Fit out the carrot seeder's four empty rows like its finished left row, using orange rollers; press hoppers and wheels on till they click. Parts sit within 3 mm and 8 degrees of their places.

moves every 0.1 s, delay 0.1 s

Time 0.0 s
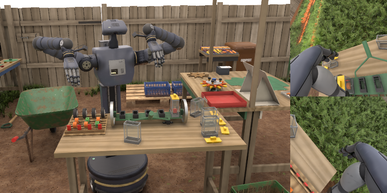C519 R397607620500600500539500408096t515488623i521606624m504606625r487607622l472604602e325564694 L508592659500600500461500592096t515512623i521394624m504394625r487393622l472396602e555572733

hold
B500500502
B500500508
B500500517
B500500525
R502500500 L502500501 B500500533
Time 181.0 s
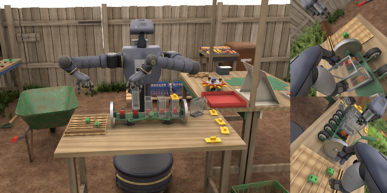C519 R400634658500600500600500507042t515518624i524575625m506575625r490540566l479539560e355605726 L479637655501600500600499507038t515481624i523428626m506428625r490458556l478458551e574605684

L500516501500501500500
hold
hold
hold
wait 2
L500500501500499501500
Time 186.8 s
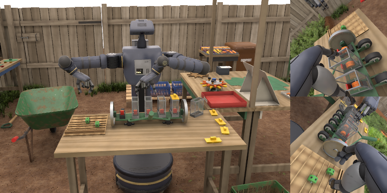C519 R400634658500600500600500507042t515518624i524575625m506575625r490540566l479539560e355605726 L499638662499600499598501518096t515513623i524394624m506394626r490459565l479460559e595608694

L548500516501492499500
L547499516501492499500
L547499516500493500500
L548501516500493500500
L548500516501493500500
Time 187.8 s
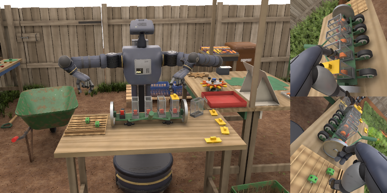C519 R400634658500600500600500507042t515518624i524575625m506575625r490540566l479539560e355604726 L552638679500600500589501546096t515513623i524394624m506394626r490460566l478461560e627607745

L545512515500493499500
L544517514501493500500
L542520513501493500500
L538521512500493500500
L528520509500495500500
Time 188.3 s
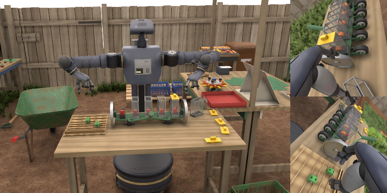C519 R400634658500600500600500507042t515518624i524575625m506575625r490540566l479539560e355604726 L576645687500600500582500557096t515513623i524394624m506394626r490460566l478461560e628602771

L517517506500497499500
L507510502
hold
L500500500
hold
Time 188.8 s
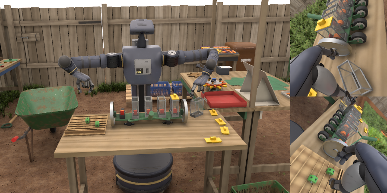C519 R400634658500600500600500507042t515518624i524575625m506575625r490540566l479539560e355604726 L585653690500600500579500561096t515513623i524394624m506394626r490460566l478461560e627600778

L500502500t500496501i500504501m500504499
L500512500t500495501i500505501e501504498
L500523499i500506501m500504500
L500526499t500493500i500505500m500506500
L500524501t500493501i500505500
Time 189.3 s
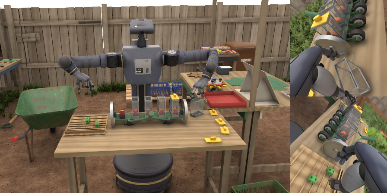C519 R400634658500600500600500507042t515518624i524575625m506575625r490540566l479539560e355604726 L585659689500600500579500561093t515507624i524401626m506399625r490460566l478461560e627601778

L500515501t500494500i500504500m500505500
L500508500500500500500t500499500i500499500m500506500
Lt500494501i500502501m500503501
L500502500t500483502i499508501m500506500r500500498l501499498
Lt501472501i499513501m500511500r500500497
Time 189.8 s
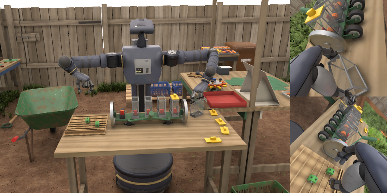C519 R400634658500600500600500507042t515518624i524575625m506575625r490540566l479539560e355604726 L585665690500600500579500561085t515503624i524403626m506404625r490460566l478461560e627601776

Lt501471500i499514501m500513499r500500497l501499497
Lm500514499r500500497
Li499514501r500500497l501500498
Lr500500497l500500498
Lr500500497l500500498
L500500500
L500493500r500499497l500499498
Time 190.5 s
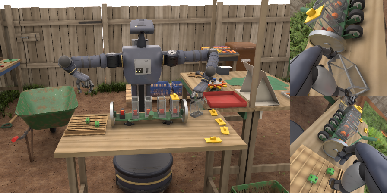C519 R400634658500600500600500507042t515518624i524575625m506575625r490540566l479539560e355604726 L585665690501600500579500561082t515501625i524404625m506404625r490460560l479460555e627601776

L500483500
L497468499500498501500
L492457498500496500500r500499499l500499498
L486451497500495500500
L482450495500493500500
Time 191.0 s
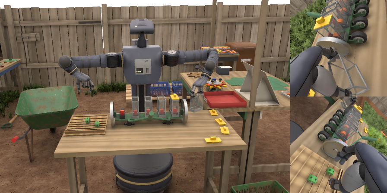C519 R400634658500600500600500507042t515518624i524575625m506575625r490540566l479539560e355604726 L583653689500600500577500564082t515501625i524404625m506404625r490459557l478459552e627601778

L479451494500492500500r500499499
L477453493500491500500
L472457492500491500500
L467461490500491501500
L461467488500490501500
